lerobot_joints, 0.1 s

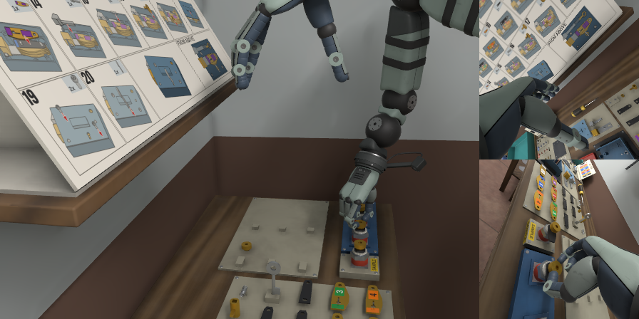R joints 126 43 -31 114 -42 -7 -97, 351 -358 852, 0 0 -100, 66 75 1, 9, tips 15 24 90, 15 54 91, 5 36 61, -9 34 54. L joints 164 1 45 99 42 -30 6, 486 21 1233, 0 0 -100, -100 0 0, 81, tips 13 10 103, 18 -89 104, 3 -89 105, -11 -90 102. Torso joints 775. Base. Camera 494 501 1320, 10 -93 -34, -99 -9 -6
{"right_j1.pos": 125.5, "right_j2.pos": 43.0, "right_j3.pos": -31.3, "right_j4.pos": 113.7, "right_j5.pos": -41.9, "right_j6.pos": -7.1, "right_j7.pos": -97.1, "right_grip.pos": 11, "right_thumb_x.pos": 14.7, "right_thumb_y.pos": 23.8, "right_thumb_z.pos": 89.7, "right_index_x.pos": 14.9, "right_index_y.pos": 53.8, "right_index_z.pos": 90.9, "right_middle_x.pos": 5.2, "right_middle_y.pos": 36.2, "right_middle_z.pos": 61.0, "right_ring_x.pos": -8.6, "right_ring_y.pos": 33.7, "right_ring_z.pos": 54.2, "left_j1.pos": 164.1, "left_j2.pos": 1.2, "left_j3.pos": 45.3, "left_j4.pos": 99.5, "left_j5.pos": 41.8, "left_j6.pos": -30.2, "left_j7.pos": 6.4, "left_grip.pos": 100, "left_thumb_x.pos": 12.6, "left_thumb_y.pos": 10.3, "left_thumb_z.pos": 103.3, "left_index_x.pos": 17.7, "left_index_y.pos": -89.0, "left_index_z.pos": 104.3, "left_middle_x.pos": 3.3, "left_middle_y.pos": -89.5, "left_middle_z.pos": 105.3, "left_ring_x.pos": -10.6, "left_ring_y.pos": -90.1, "left_ring_z.pos": 102.1, "t1.pos": 775.3, "forward.pos": 0.0, "left.pos": 0.0, "turn_left.pos": 0.0}

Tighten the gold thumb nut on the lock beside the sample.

{"right_j1.pos": 126.9, "right_j2.pos": 43.8, "right_j3.pos": -31.4, "right_j4.pos": 117.1, "right_j5.pos": -40.4, "right_j6.pos": -0.2, "right_j7.pos": -92.7, "right_grip.pos": 0, "right_thumb_x.pos": 15.8, "right_thumb_y.pos": 38.9, "right_thumb_z.pos": 82.9, "right_index_x.pos": 17.7, "right_index_y.pos": 39.7, "right_index_z.pos": 82.7, "right_middle_x.pos": 5.2, "right_middle_y.pos": 36.2, "right_middle_z.pos": 58.2, "right_ring_x.pos": -8.6, "right_ring_y.pos": 33.7, "right_ring_z.pos": 51.7, "left_j1.pos": 164.1, "left_j2.pos": 1.2, "left_j3.pos": 45.3, "left_j4.pos": 99.4, "left_j5.pos": 41.8, "left_j6.pos": -30.2, "left_j7.pos": 6.4, "left_grip.pos": 100, "left_thumb_x.pos": 12.6, "left_thumb_y.pos": 10.3, "left_thumb_z.pos": 103.3, "left_index_x.pos": 17.8, "left_index_y.pos": -89.0, "left_index_z.pos": 104.3, "left_middle_x.pos": 3.3, "left_middle_y.pos": -89.5, "left_middle_z.pos": 105.3, "left_ring_x.pos": -10.6, "left_ring_y.pos": -90.1, "left_ring_z.pos": 102.1, "t1.pos": 775.2, "forward.pos": 0.0, "left.pos": 0.0, "turn_left.pos": 0.0}
